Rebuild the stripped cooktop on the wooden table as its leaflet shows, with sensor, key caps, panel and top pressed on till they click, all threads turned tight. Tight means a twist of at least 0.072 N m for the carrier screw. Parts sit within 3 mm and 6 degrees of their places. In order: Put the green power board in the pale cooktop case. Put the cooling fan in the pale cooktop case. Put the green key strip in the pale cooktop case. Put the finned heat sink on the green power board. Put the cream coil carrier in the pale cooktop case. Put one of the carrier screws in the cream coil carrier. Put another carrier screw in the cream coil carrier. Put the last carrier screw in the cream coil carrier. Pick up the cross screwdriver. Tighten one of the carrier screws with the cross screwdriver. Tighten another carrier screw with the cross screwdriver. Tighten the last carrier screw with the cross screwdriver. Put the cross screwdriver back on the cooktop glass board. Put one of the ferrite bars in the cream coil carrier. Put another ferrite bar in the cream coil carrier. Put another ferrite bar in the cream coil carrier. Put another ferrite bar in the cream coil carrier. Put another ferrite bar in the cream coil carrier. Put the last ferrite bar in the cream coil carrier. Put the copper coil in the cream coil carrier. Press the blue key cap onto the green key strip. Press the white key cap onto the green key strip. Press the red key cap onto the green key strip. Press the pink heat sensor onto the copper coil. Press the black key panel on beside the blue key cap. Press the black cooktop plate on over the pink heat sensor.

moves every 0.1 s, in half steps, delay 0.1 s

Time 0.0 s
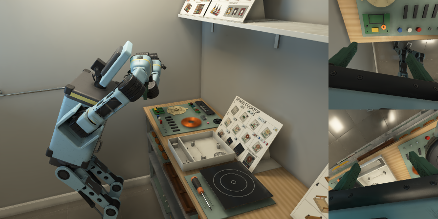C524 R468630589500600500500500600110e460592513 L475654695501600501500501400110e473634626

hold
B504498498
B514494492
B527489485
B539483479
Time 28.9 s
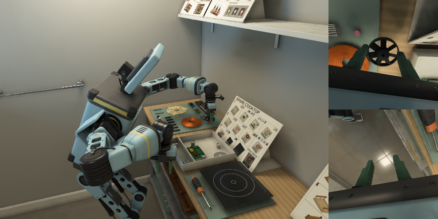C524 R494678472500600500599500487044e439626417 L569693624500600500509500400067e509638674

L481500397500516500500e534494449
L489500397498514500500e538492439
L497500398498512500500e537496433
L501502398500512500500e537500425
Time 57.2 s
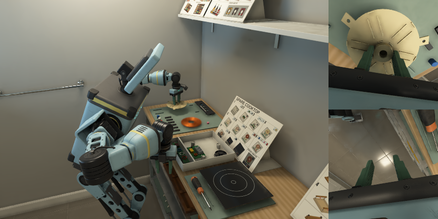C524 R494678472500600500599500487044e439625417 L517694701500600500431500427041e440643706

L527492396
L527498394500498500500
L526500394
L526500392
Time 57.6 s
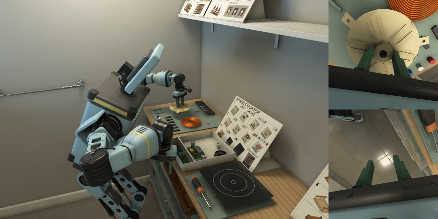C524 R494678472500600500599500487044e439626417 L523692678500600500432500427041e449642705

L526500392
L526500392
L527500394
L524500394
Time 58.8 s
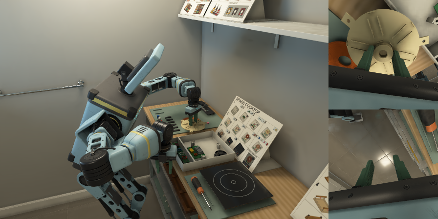C524 R494678472500600500599500487044e439626417 L540692607499600500433500426041e505637679

L527498394
L526498394500498500500
L526500392
L524500394e539496399
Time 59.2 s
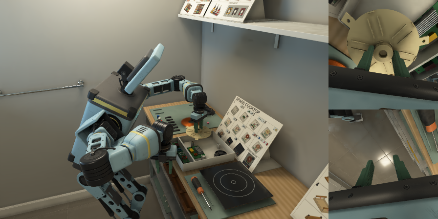C524 R494678472500600500599500487044e439626417 L546692584499600501433500425041e519637659

L525502398e529494404
L523506406e522500408
L516522437
L508534469
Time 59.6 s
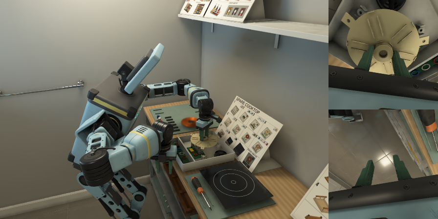C524 R494678472500600500599500487044e439626417 L551694562499600501433500425041e526637636

L503526492
hold
hold
hold
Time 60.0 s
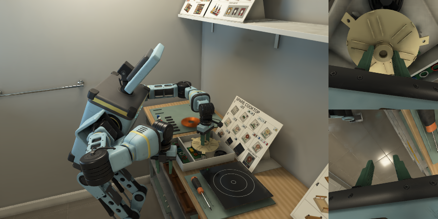C524 R494678472500600500599500487044e439626417 L552698560499600501433500425041e527640632

L502512502
L502526502
L500526502
L500518500
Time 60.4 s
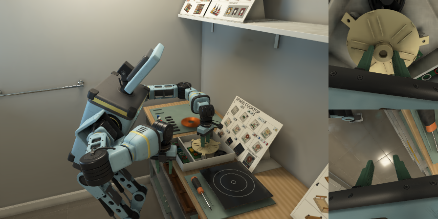C524 R494678472500600500599500487044e439626417 L552702560499600501433500425041e527641632

L500510500
L500504500
L500502500500500500500
hold
L500502500500500500513
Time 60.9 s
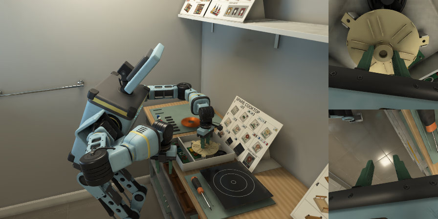C524 R494678472500600500599500487044e439626417 L552703560500600501433500425041e527643632

hold
hold
hold
L500496500
L498474502
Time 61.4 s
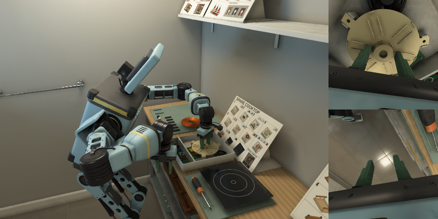C524 R494678472500600500599500487044e439626417 L552704560500600501433500425054e527643632

L497450508500496500500
L484448533500488500500e495468536
L470458560500480500500e487472567
L460476581500474500500e478484588
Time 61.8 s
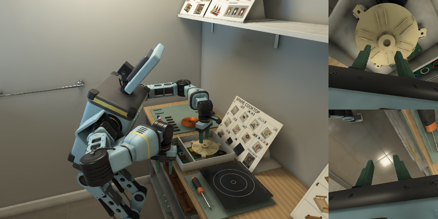C524 R494678472500600500599500487044e439626417 L550694565500600501438501421054e526638636

L456492589500470500500e471492594
L455502593500468502500
L455500593500468502500
L455500593500470500500
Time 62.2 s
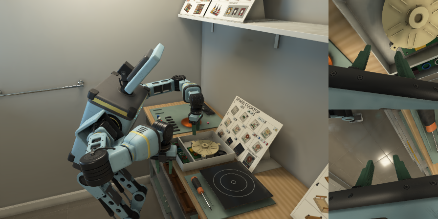C524 R494678472500600500599500487044e439626417 L540692585500600500458500409054e520636656

L453500596500470500500
L453500596500468502500
L455500595500468502500
L455500595502468502500e419502580
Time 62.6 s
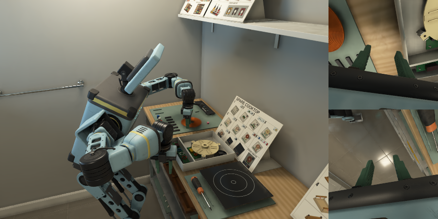C524 R494678472500600500599500487044e439626417 L530692606500600500481500402054e507637677

L455500593502468502500e411496577
L456500589500470500500
L458500587500472500500
L463500575500476502500
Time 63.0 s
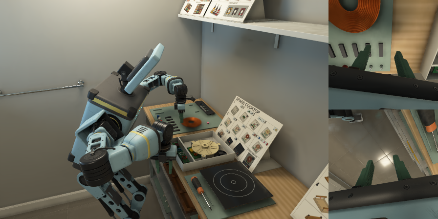C524 R494678472500600500599500487044e439626417 L520692626500600500504500400054e487638693

L472500556500482502500
L486500529502490500500
hold
hold
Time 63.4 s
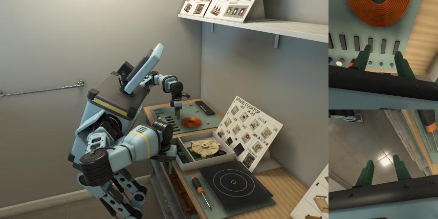C524 R494678472500600500599500487044e439626417 L515692636500600500516500401054e473640701

hold
hold
B499496502
B498489506
B497482511
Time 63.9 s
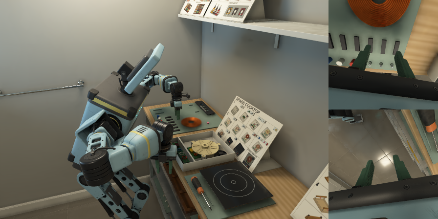C524 R494678472500600500599500488044e439626416 L515692636500600500516500401054e472640700

B496476515
B495471518
B495468520
B495468520
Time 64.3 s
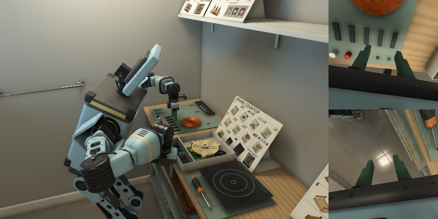C524 R495678466500600500600500492044e443626408 L508692630500600500520500402054e463640693

B495469520
B495472518
B496476515
B497482511
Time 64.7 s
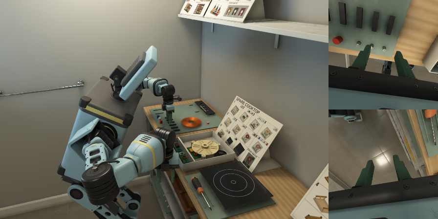C524 R496678457500600500600500498044e448626396 L500692622500600500526500403054e451640682

B498489507
hold
hold
hold
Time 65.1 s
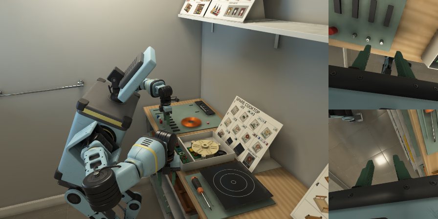C524 R497678453500600500600500500044e450626392 L496692618500600500528500404054e446640677

hold
hold
L492514498500500500468
L486530497
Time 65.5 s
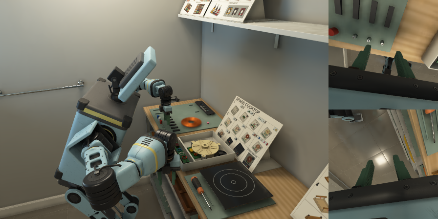C524 R497678454500600500600500500044e450626392 L496692619500600500528500404054e446640678

L490540499
L496544500
L500544500
L500540500
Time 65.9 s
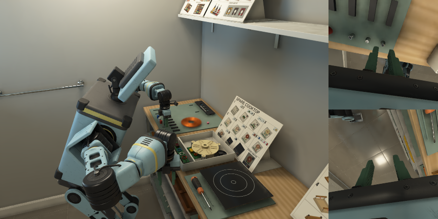C524 R497678454500600500600500500044e450626392 L494700619500600500528500404022e445641678

L500536500
L500530500
L500518500
hold
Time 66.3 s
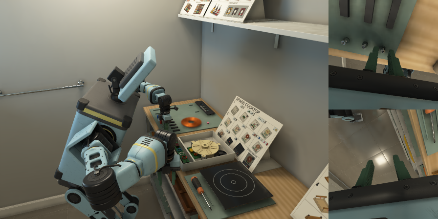C524 R497678454500600500600500500044e450626392 L494708619500600500528500404022e446643678

hold
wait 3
L500498502
hold
hold
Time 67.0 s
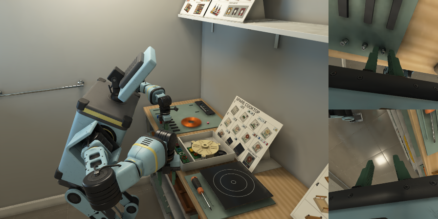C524 R497678454500600500600500500044e450626392 L494709619500600500528500404022e446643678

hold
L500500500500498500478
hold
hold
hold
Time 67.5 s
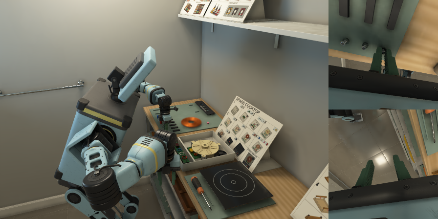C524 R497678454500600500600500500044e450626392 L494709619500600500529500404008e446643678

L500486500
L500460500
L504438492
L513426479
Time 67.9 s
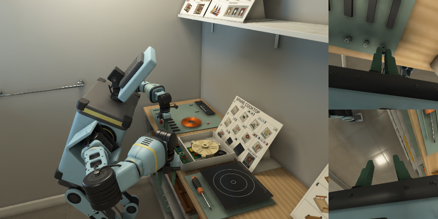C524 R497678454500600500600500500044e450626392 L495703619500600500529500404008e445642678

L526436457
L544464434e594480469
L555484419
L557494411
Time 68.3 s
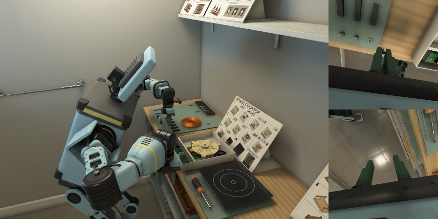C524 R497678454500600500600500500044e450626392 L502691608500600500529500404008e458639674

L557500409
L557502413e594494431
L557500413e584490429
L557500411e579494422
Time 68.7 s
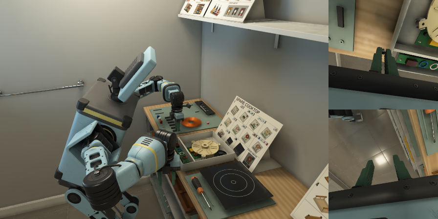C524 R497678454500600500600500500044e450626392 L515691588499600501529501404008e481637660

L557500409e571498420
L557500409e563496417
L557500411
L557502413
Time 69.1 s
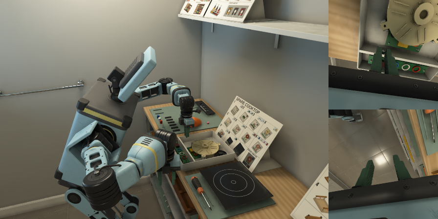C524 R497678454500600500600500500044e450626392 L527691568500600501529501404008e498635642

L557500413
L559500411
L555506417
L550514425e521502413
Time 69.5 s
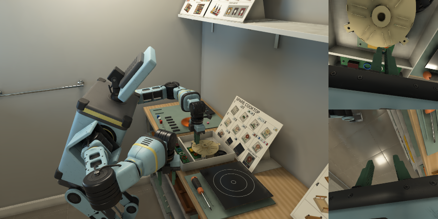C524 R497678454500600500600500500044e450626392 L540691548499600501529501404008e508636621

L537524446
L520534473
L508532492
L504516500
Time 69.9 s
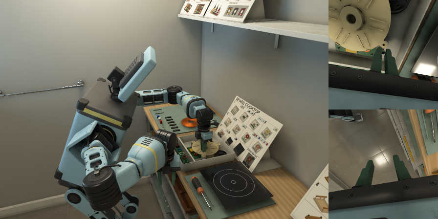C524 R497678454500600500600500500044e450626392 L547697538500600501529501404008e511638606

hold
hold
hold
L500510502500500502500
L502518502500500504500
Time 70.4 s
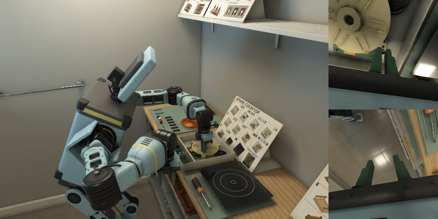C524 R497678454500600500600500500044e450626392 L547698538500600501529500404008e511640606

L502514500
hold
hold
L500506500
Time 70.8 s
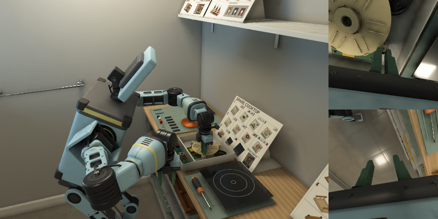C524 R497678454500600500600500500044e450626392 L547701539499600501529501404008e511641606

L500512500
L500516500
L500514500
L500508500
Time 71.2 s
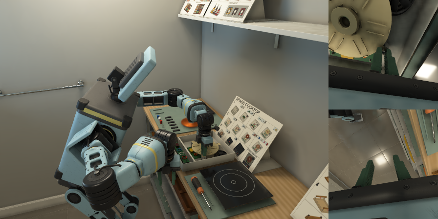C524 R497678454500600500600500500044e450626392 L547703539499600501529501404008e511642606

L500502500
hold
hold
L500502500500500500512
hold
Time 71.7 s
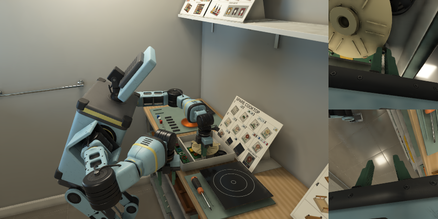C524 R497678454500600500600500500044e450626392 L547704539499600501529501404009e511643606

hold
hold
L500484502
L498458504
